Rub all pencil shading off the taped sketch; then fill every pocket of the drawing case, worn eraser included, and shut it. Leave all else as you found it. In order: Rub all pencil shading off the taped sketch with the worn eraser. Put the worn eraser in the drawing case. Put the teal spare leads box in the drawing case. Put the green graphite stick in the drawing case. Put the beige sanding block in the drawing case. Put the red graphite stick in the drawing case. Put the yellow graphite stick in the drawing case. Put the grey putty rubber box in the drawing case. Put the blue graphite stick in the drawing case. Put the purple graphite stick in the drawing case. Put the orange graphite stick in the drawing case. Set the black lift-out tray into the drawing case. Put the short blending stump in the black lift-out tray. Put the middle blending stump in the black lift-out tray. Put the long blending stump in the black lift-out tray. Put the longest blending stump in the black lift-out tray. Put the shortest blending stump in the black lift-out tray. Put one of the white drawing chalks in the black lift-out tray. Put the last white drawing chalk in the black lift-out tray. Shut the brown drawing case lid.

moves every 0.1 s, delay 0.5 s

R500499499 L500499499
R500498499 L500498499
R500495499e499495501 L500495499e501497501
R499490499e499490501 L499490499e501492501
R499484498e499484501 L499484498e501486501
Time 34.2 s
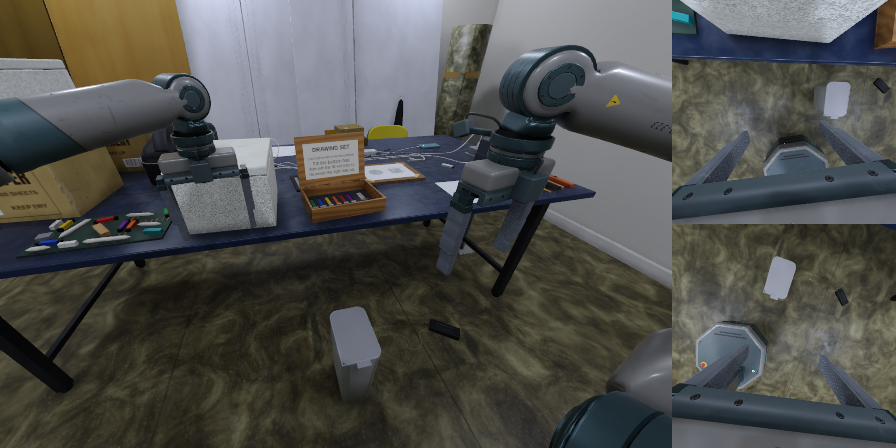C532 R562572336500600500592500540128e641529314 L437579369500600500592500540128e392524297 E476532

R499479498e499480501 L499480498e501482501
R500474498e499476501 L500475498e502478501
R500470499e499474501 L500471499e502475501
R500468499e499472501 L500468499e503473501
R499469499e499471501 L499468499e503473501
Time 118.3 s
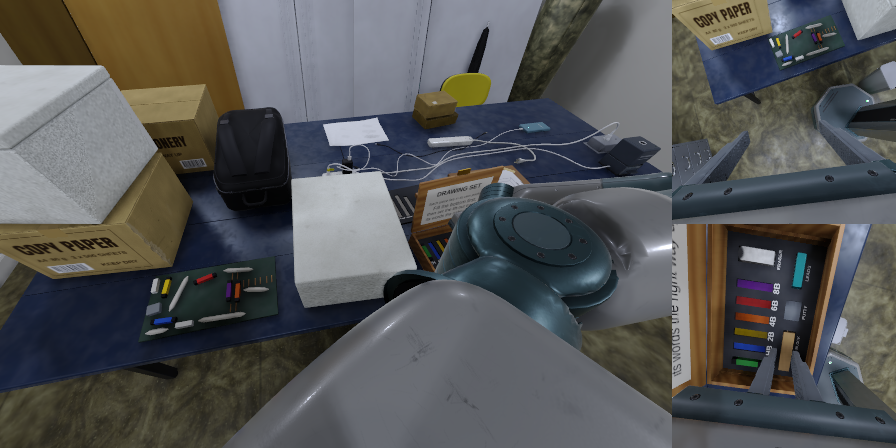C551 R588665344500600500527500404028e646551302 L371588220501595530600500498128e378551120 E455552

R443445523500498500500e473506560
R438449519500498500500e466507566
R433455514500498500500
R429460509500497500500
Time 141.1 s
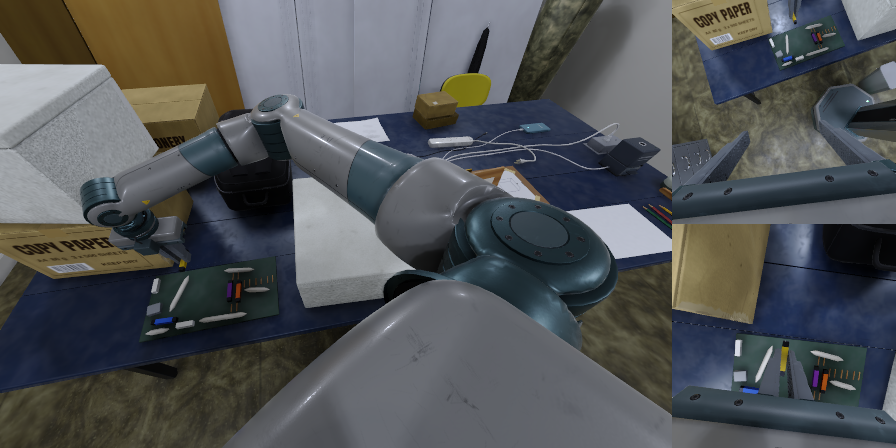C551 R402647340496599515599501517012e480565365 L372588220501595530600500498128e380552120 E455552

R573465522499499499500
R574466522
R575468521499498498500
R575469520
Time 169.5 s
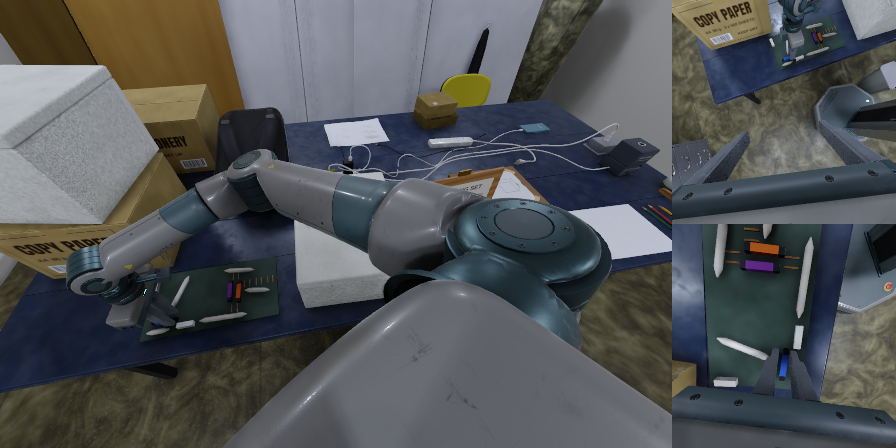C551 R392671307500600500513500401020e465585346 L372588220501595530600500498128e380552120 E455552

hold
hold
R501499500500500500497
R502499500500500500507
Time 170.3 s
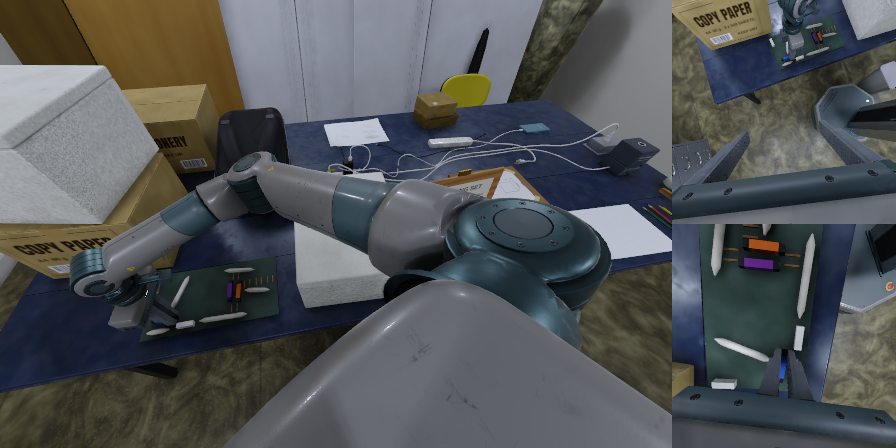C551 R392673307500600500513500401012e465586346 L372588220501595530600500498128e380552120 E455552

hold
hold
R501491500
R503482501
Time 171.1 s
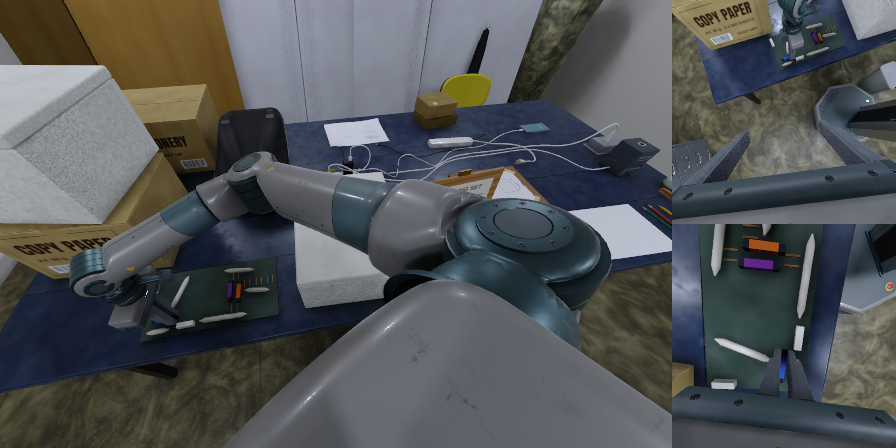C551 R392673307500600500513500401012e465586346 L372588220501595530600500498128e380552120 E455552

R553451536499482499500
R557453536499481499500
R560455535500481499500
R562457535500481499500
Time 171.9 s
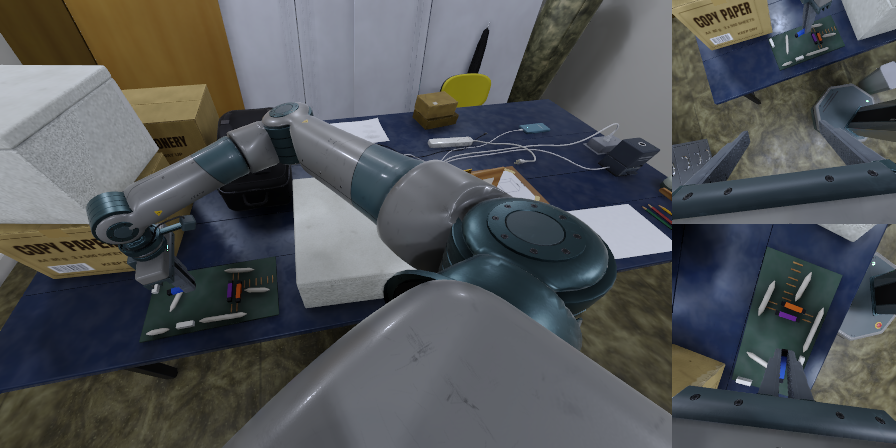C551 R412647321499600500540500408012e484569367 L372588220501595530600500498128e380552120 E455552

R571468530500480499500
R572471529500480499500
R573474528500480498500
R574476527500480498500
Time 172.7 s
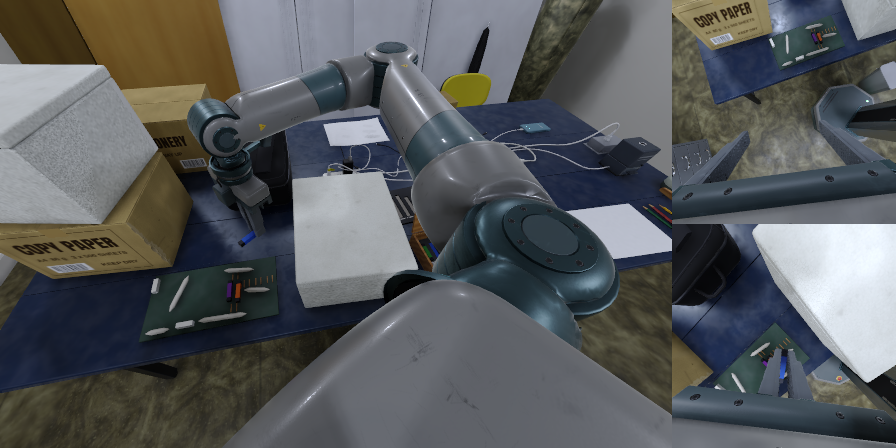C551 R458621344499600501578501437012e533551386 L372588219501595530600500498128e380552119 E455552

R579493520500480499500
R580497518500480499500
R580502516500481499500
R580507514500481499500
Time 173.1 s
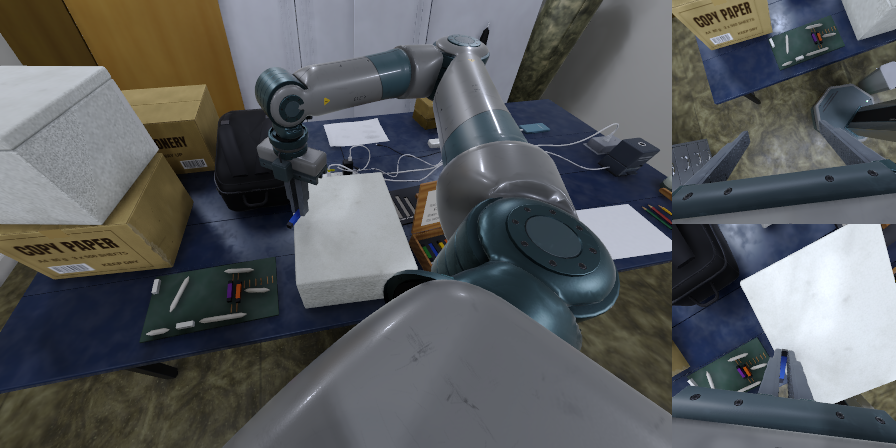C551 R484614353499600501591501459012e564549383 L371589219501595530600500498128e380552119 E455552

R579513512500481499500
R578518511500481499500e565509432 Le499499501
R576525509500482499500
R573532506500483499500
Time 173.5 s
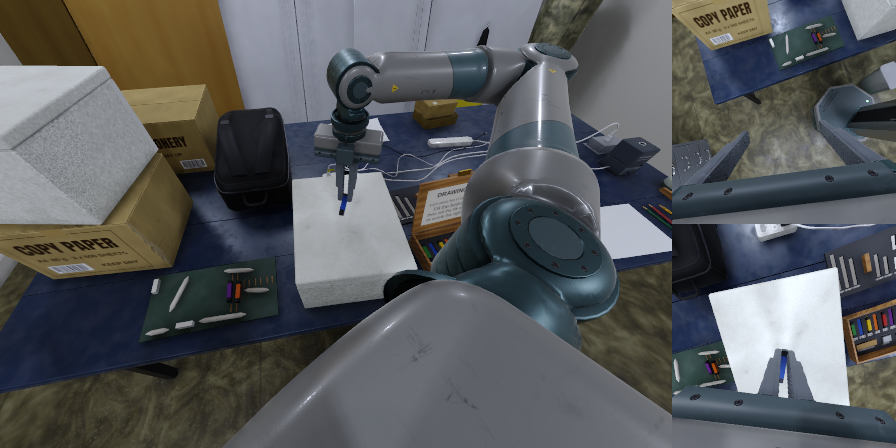C551 R511611360499600500598501482012e596550371 L371588220501595530600500498128e379552119 E455552

R569540503501486499500
R565547501501489500500e531501441 Le500500499
R558554499501493500500e523502450
R551560497e516503463 Le500500500
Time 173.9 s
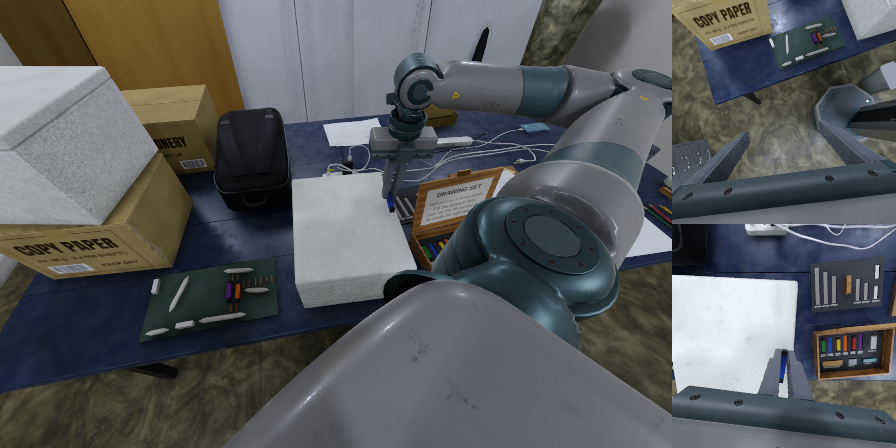C551 R539615365499600500600501506012e623552348 L371588220501595530600500498128e379552120 E455552

R541563496e509502478 Le500499500
R530561496e503503491
R519551496e500504500 Le500500500
R510538497e498504505
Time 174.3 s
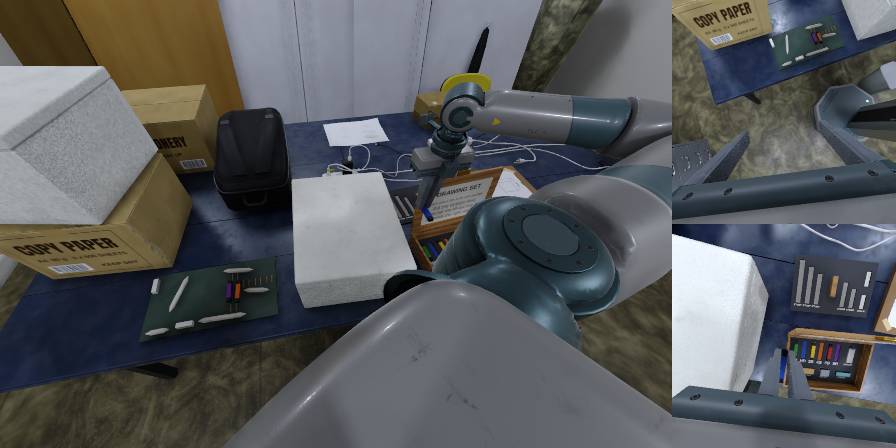C551 R564628367500600499597500524012e638553325 L371588220501595530600500498128e379552120 E455552

R504521499e498503505
R501509499
hold
hold
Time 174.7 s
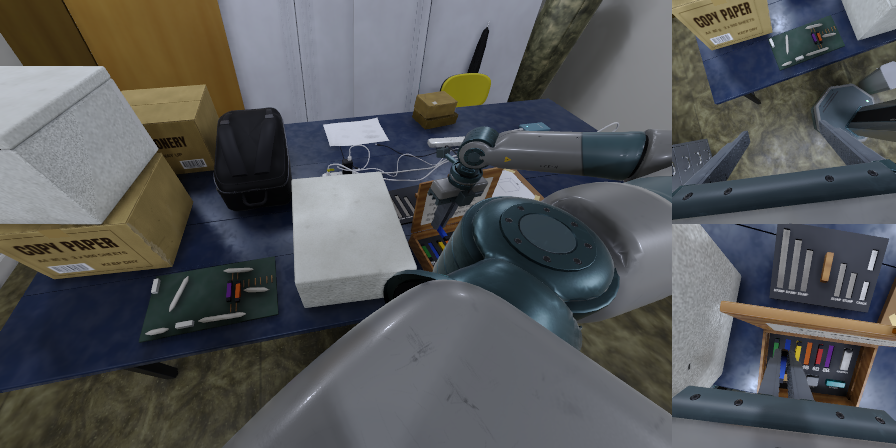C551 R580650366500600499596501527012e642554315 L371588220501595530600500498128e378551120 E455552

hold
hold
hold
hold
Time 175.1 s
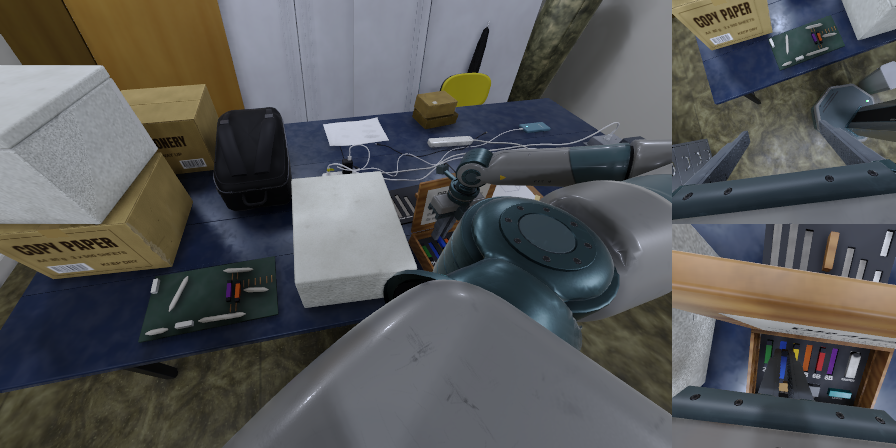C551 R582660365500600500596500527012e641555317 L371588220501595530600500498128e378551120 E455552

hold
R499500499
hold
hold
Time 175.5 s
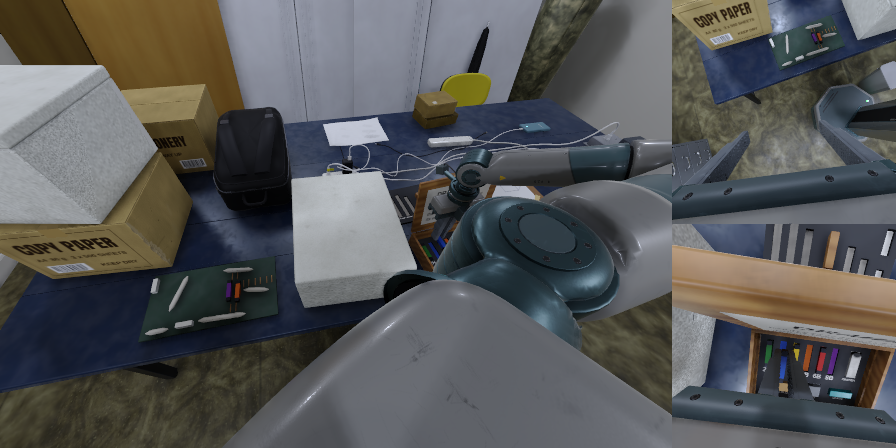C551 R582660365500600500596500527012e641555317 L371588220501595530600500498128e378551120 E455552

hold
hold
hold
hold
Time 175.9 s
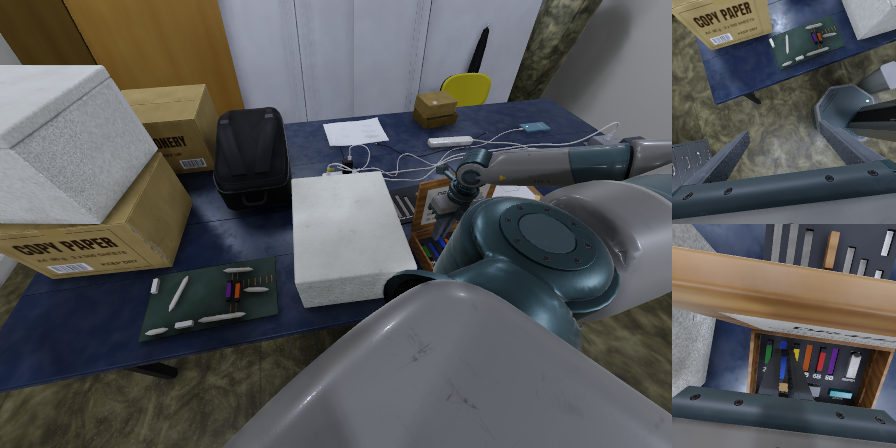C551 R582660365500600500596500527012e641555317 L371588220501595530600500498128e378551120 E455552

R500510500
R500521501
R500525501
R501522501e495504511
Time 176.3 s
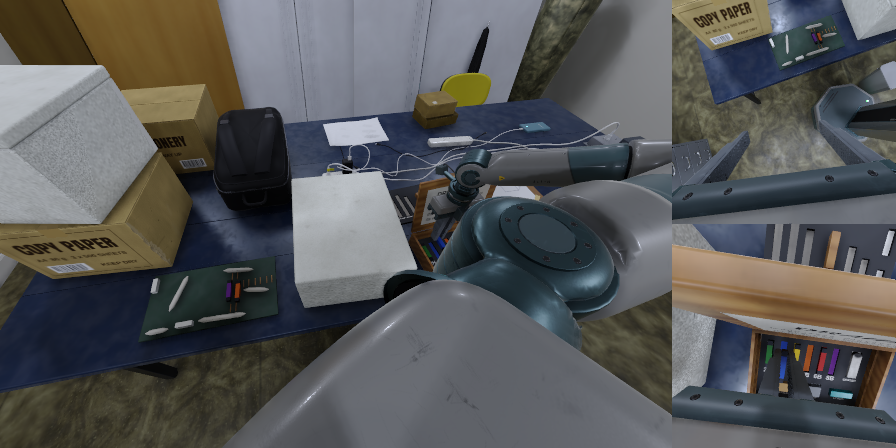C551 R582660365500600500596500527012e641555317 L371588220501595530600500498128e378551120 E455552

R500517500e496505508
R501514500e497505506
R500509499
hold
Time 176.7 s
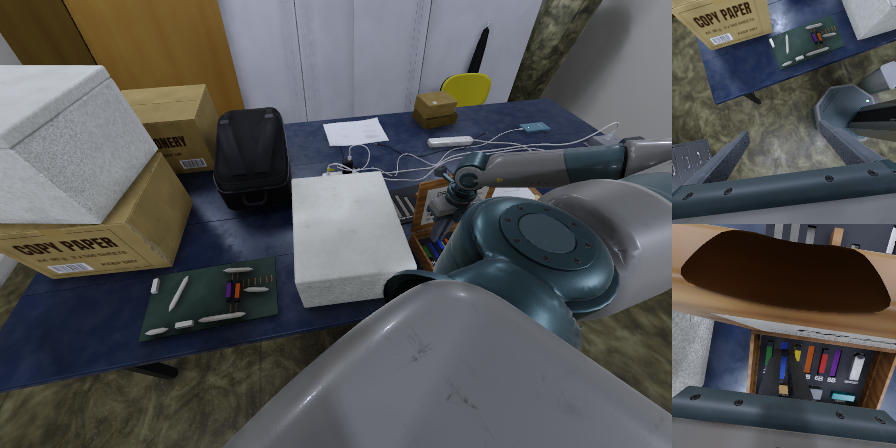C551 R582664365500600500596500527012e640555319 L371588220501595530600500498128e378551120 E455552

hold
hold
R501499499500500500510
R501499499500500500506
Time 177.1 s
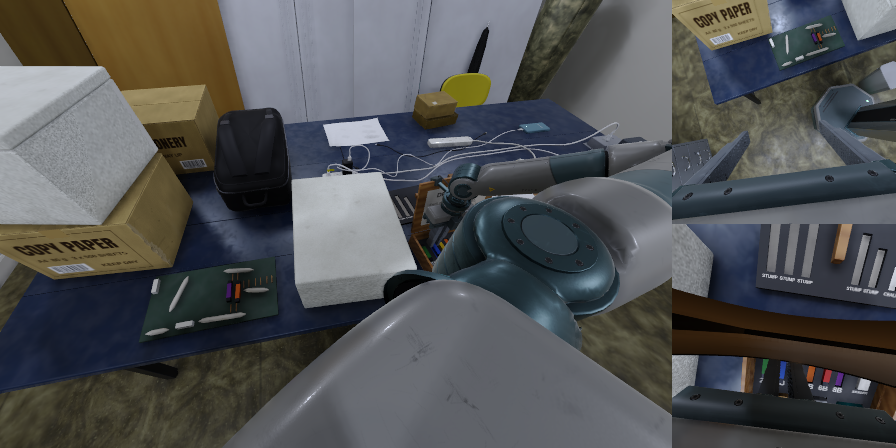C551 R582672365500600500596500527012e639558323 L371588220501595530600500498128e379551120 E455552

hold
hold
R500498500
R500491500
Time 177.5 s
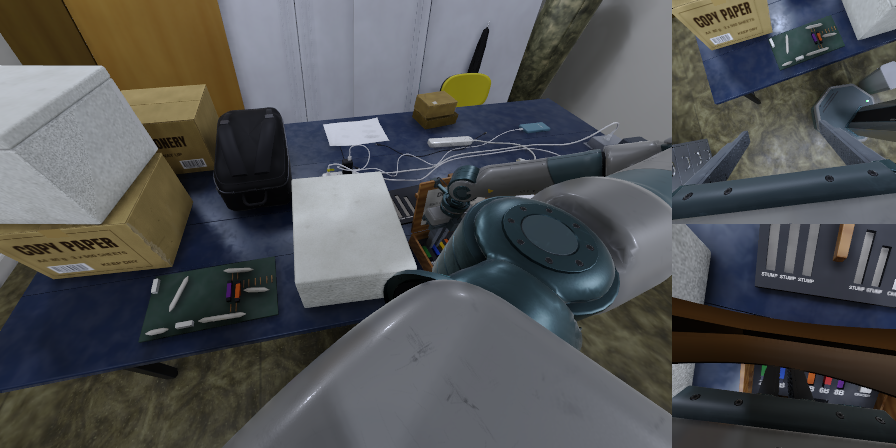C551 R582672365500600500596500527012e638558323 L371588220501595530600500498128e379551120 E455552

R499481500
R496464499e508494484
R490448499501500500500e508494482
R481436499e506494487
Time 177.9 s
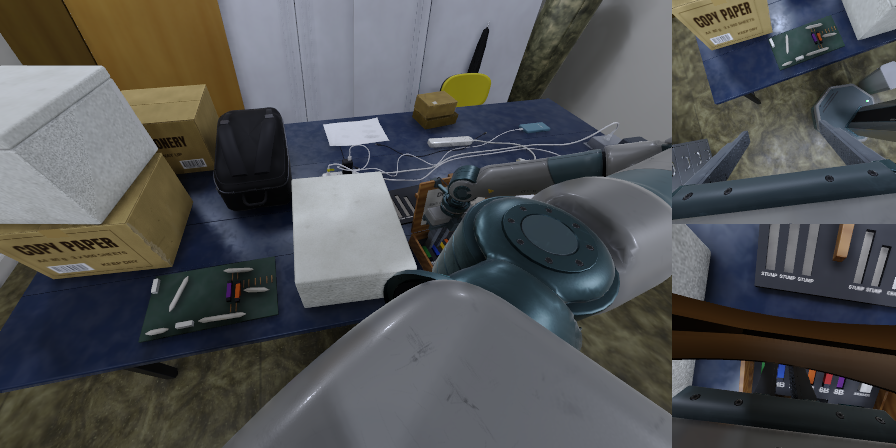C551 R582672365500600500596500527018e638557323 L371588220501595530600500498128e379551120 E455552

R472430500501500500503e501496498
R463429501501500500500e496497511
R456431502501501500500e490501524
R450434502501501501500
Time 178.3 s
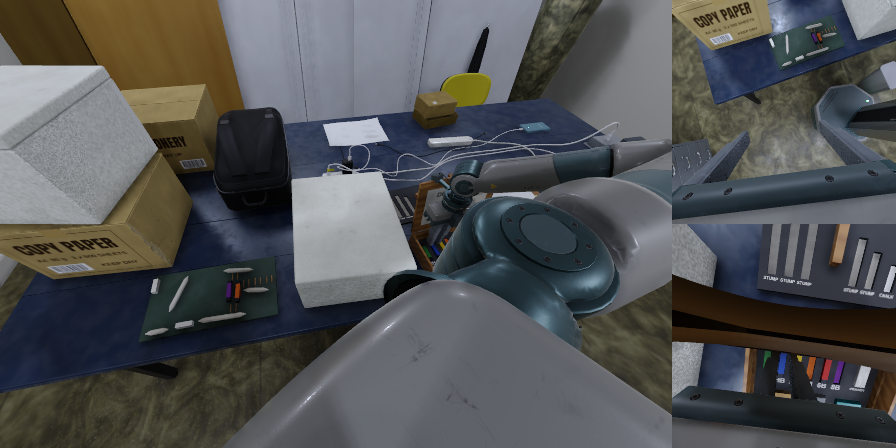C551 R581666365500600500596500527018e640556321 L371588220501595530600500498128e378551120 E455552

R445438502502501501500
R441443502
R436448501502501500500
R431455500
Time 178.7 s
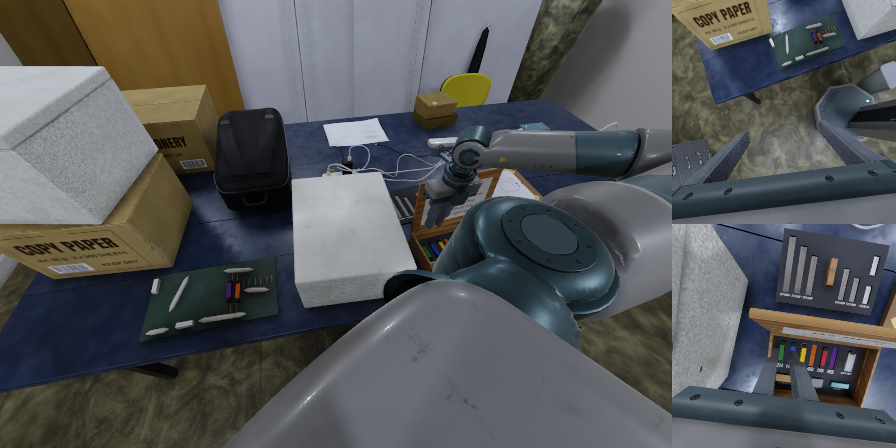C551 R573643366500600502596500526021e641555318 L371588220501595530600500498128e378551120 E455552

R427461498501501501500
R424470496502501501500
R422478494
R420488491502501501500
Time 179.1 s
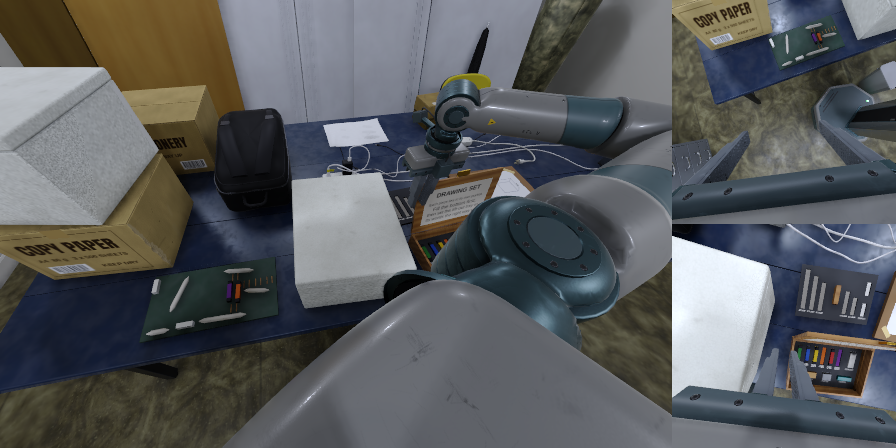C551 R554621367499600504597500525021e633555333 L371589220501595530600500498128e379551120 E455552

R420496488502501501500e414487550
R421506484
R423513482502501501500
R425521479502501502500
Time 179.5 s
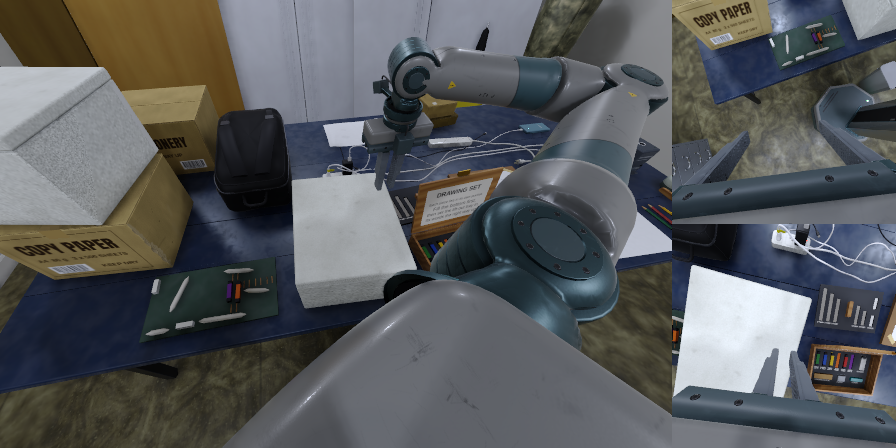C551 R529607367499600506597499524021e613551358 L371589220501595530600500498128e379551119 E455552

R427527477502501502500
R431532475e415513512
R433537473502501501500e415515506
R436540471
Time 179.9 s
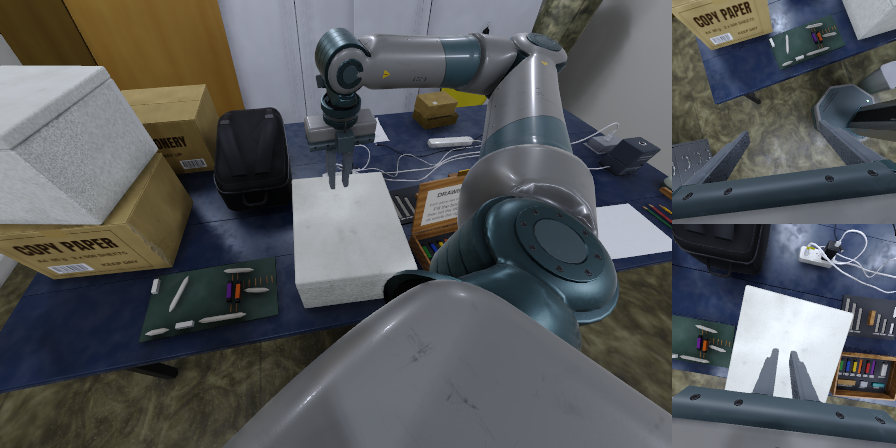C551 R500604363499600509597499523021e583546377 L371588220501595530600500498128e379551119 E455552

R439544470502500502500
R441546470502500502500
R444549470
R446551469502501502500
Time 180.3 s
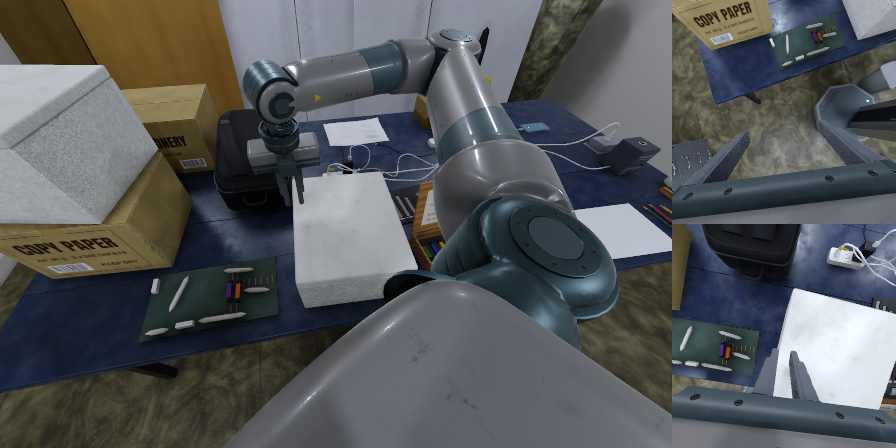C551 R474613356499599511598499521021e551548385 L371588219501595530600500498128e379551119 E455552

R449554469
R454554471
R461553475
R472545482
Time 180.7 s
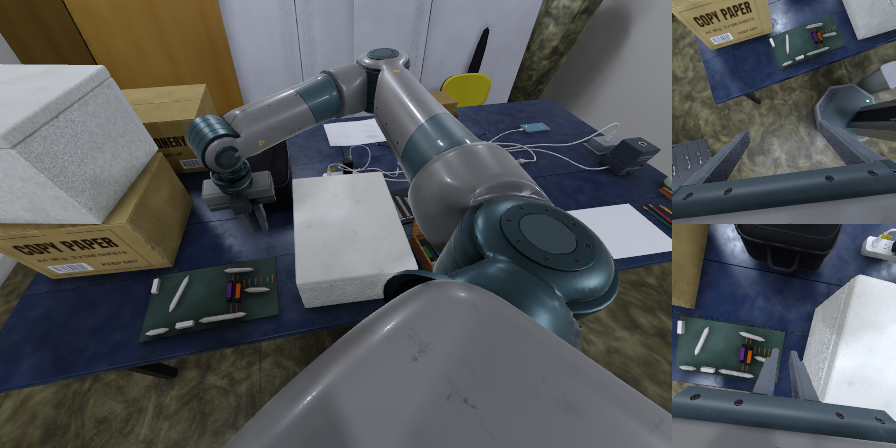C551 R451628346499599513598499521021e523556384 L372588219501595530600500498128e380551119 E455552

R483535489
R492521496
hold
hold
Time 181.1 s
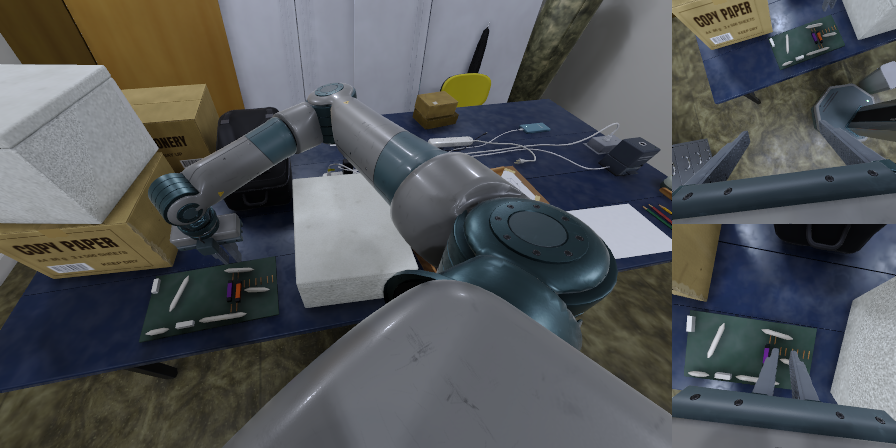C551 R432647335498599515598499519021e500569376 L372588219501595530600500498128e380551119 E455552

hold
hold
hold
hold
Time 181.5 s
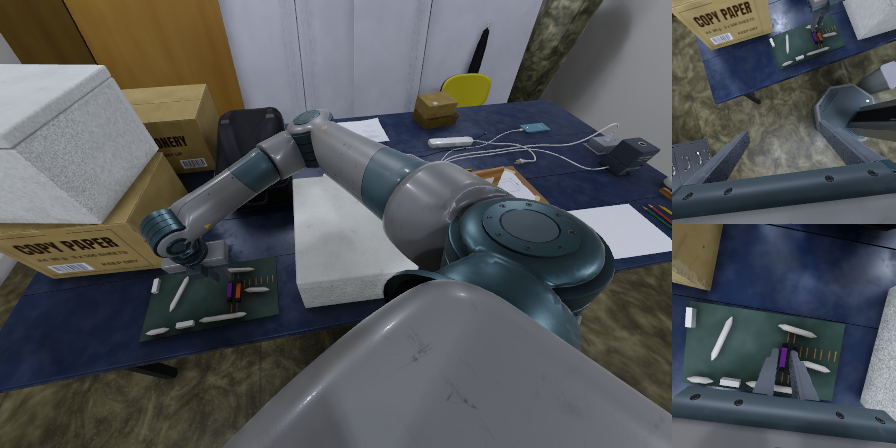C551 R424660330498599515598499519021e492578370 L372588220501595530600500498128e380551120 E455552

hold
hold
R502499500
hold
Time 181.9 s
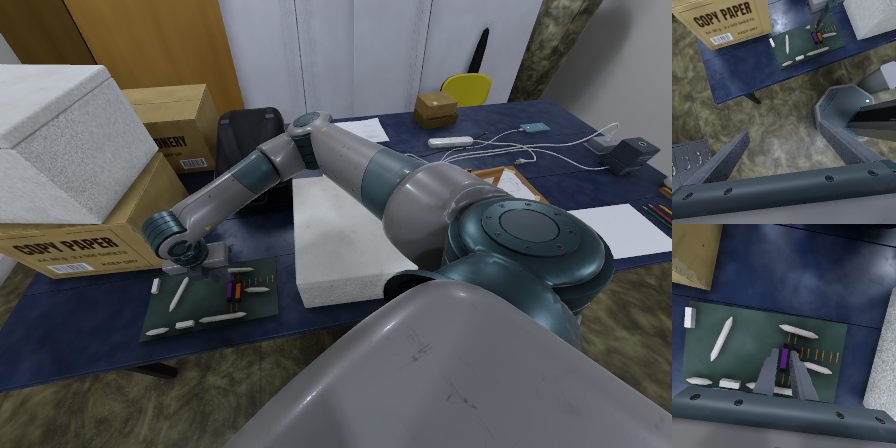C551 R424661330497599515598500520021e492578370 L372588220501595530600500498128e380551119 E455552

R502499501
hold
hold
hold
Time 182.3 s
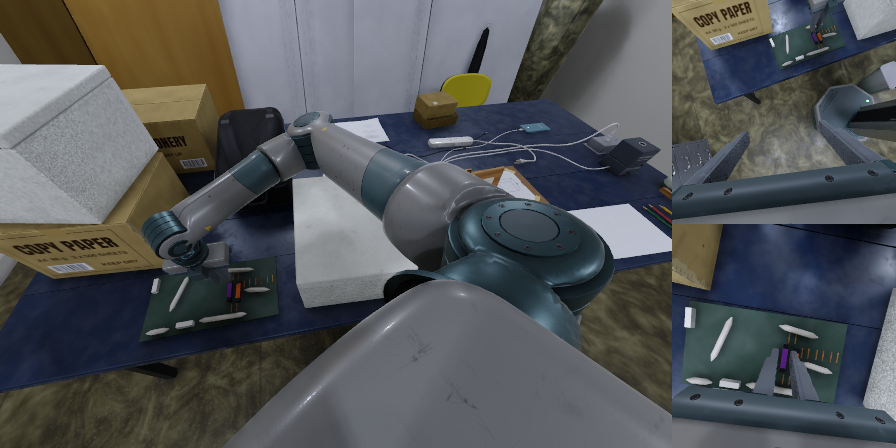C551 R424661330497599515598500520021e492578370 L372588220501595530600500498128e380551119 E455552

hold
hold
hold
R501509502
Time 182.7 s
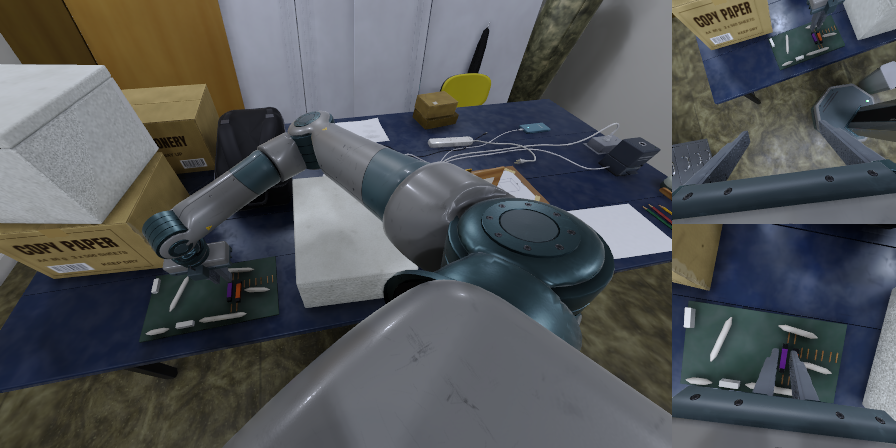C551 R424661330497599515598500520021e492578370 L372588220501595530600500498128e380551119 E455552

R500518504500501500500
R500523505
R500520505
R500517503
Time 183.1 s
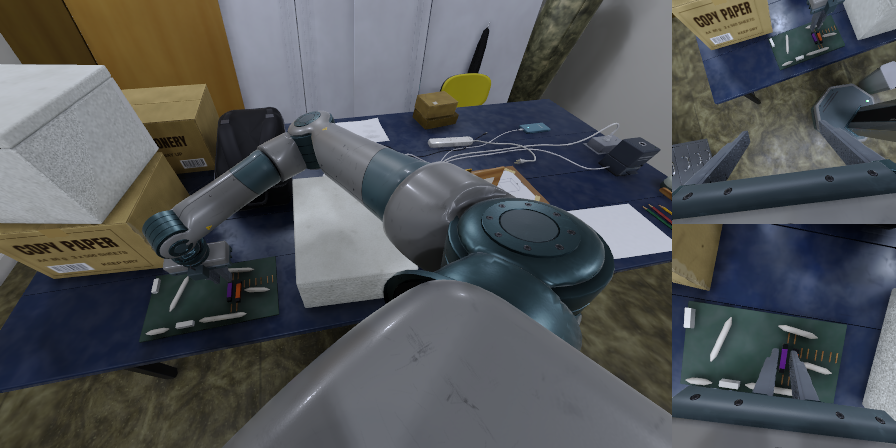C551 R424661330497599515598500520021e492578370 L372588220501595530600500498128e380551119 E455552

R500514502
R501510501
hold
hold
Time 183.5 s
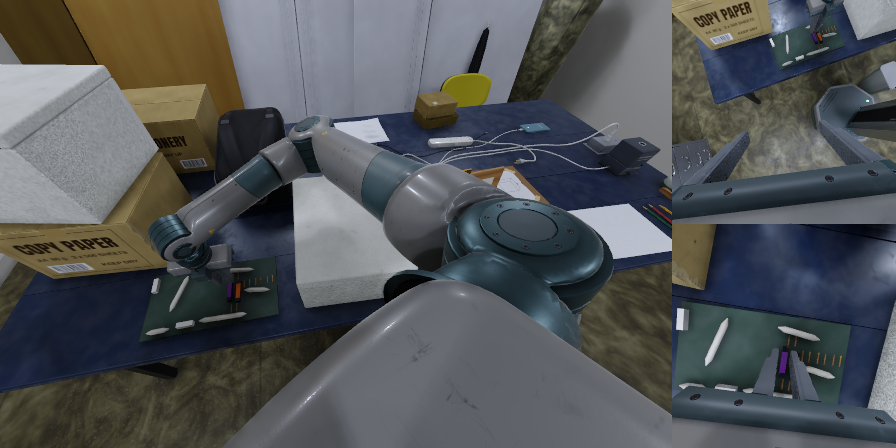C551 R424666331498599515598500519021e493581370 L372588220501595530600500498128e380551119 E455552

hold
R501500500500500500489
hold
hold
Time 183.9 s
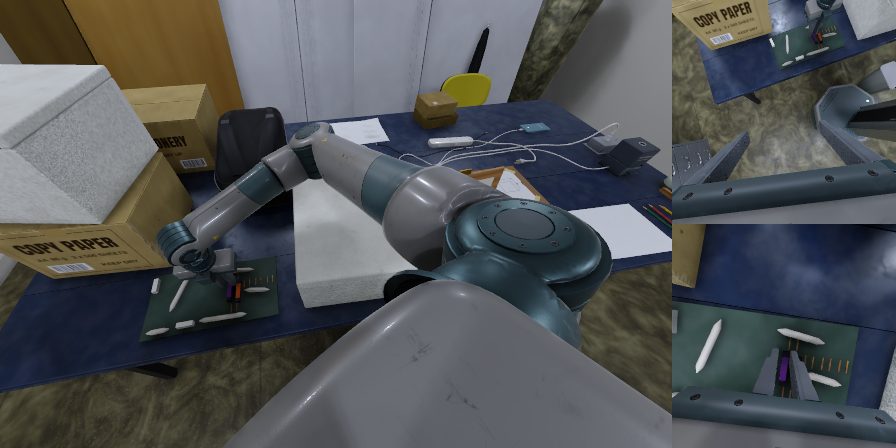C551 R423672332497599515598500519021e493584369 L372588220501595530600500498128e380551119 E455552

hold
hold
R501499500500500500497
R501499500500500500507
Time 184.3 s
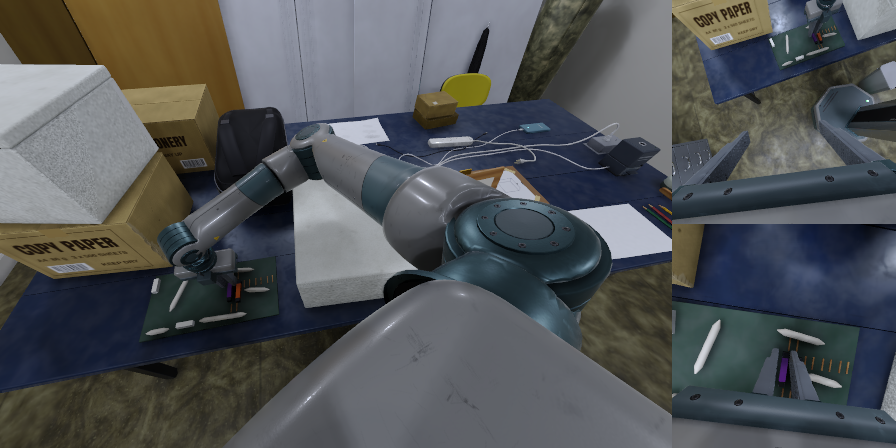C551 R423672332497599515598500519019e493584369 L372588220501595530600500498128e380551119 E455552

hold
hold
hold
hold
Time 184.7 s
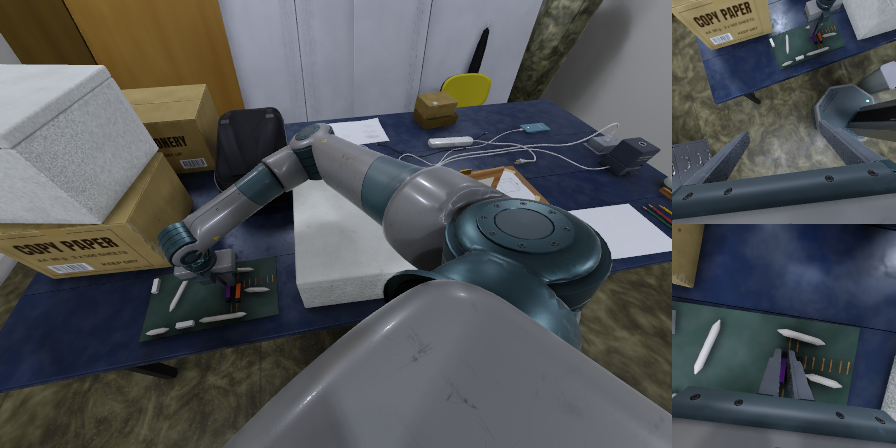C551 R423672332497599515598500519012e493584369 L372588220501595530600500498128e380551120 E455552

R502491501500500501500
R503480502
R510464507e509476512
R518452511
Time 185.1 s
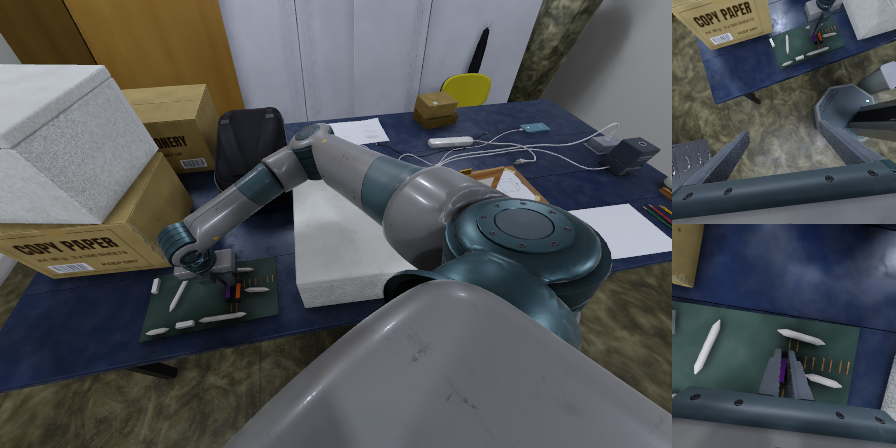C551 R423672332498599515598499519012e493584369 L372588220501595530600500498128e380551120 E455552

R529443520
R538439525
R546439529500499499500
R550441530
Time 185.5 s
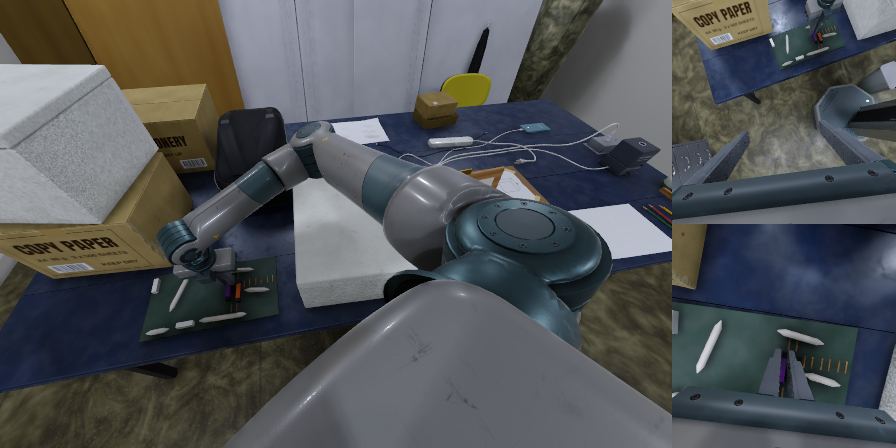C551 R424670332497599515598500519012e494583370 L372588220501595530600500498128e380551119 E455552

R554444530
R556446529
R559449528
R562451528500499499500e572469507
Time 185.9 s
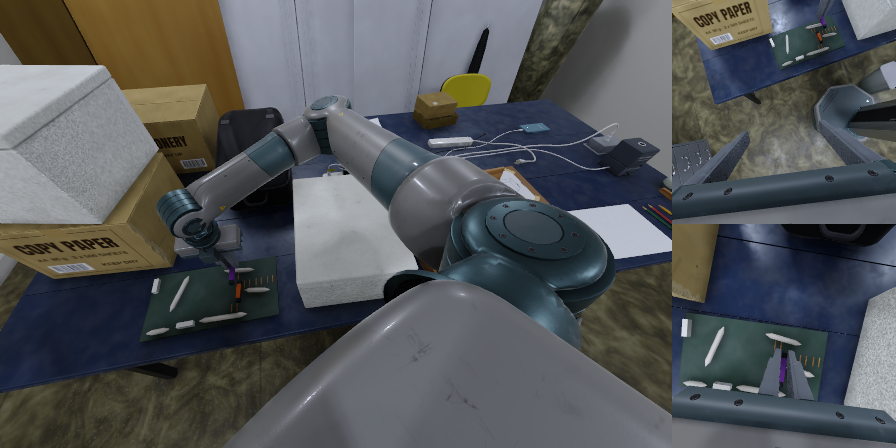C551 R432651338496599515598501519012e503571377 L372588220501595530600500498128e380551119 E455552

R565454527e576471502
R567457526
R570462524
R572465523500499499500
